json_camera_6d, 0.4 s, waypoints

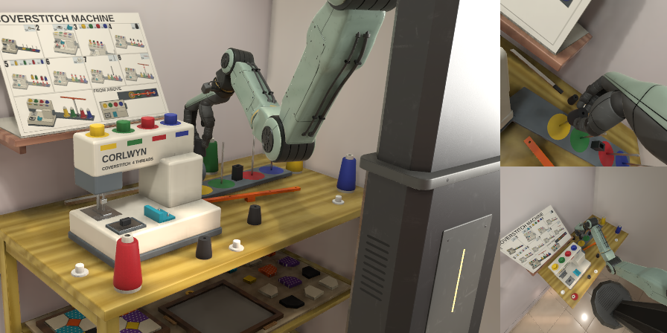R -143 -75 1637, -4 95 31, -71 -24 66, 21, tips 20 34 149, 31 74 150, 8 74 150, -13 51 67. Base. Camera 615, 6 -95 -31
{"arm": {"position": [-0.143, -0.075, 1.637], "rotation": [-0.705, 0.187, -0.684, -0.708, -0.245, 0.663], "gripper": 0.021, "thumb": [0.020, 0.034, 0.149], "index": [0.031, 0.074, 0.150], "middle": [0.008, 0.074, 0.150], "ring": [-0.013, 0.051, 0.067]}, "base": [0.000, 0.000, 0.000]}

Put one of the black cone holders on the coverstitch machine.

{"arm": {"position": [-0.147, -0.012, 1.658], "rotation": [-0.706, 0.196, -0.681, -0.707, -0.252, 0.660], "gripper": 0.007, "thumb": [0.020, 0.050, 0.145], "index": [0.030, 0.067, 0.148], "middle": [0.007, 0.063, 0.145], "ring": [-0.013, 0.051, 0.068]}, "base": [0.000, 0.000, 0.000]}
